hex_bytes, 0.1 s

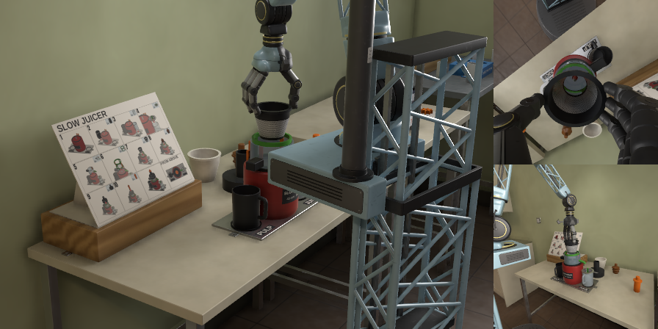R 76 607 2146, 0 100 -1, -95 0 -32, 109, tips 0 -68 176, 30 56 178, 0 63 178, -30 57 178. Base. Camera 957, 0 35 94, 100 0 0

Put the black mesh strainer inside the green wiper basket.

7F87FC85880080080062A800800800800800800800800800800800800800800800
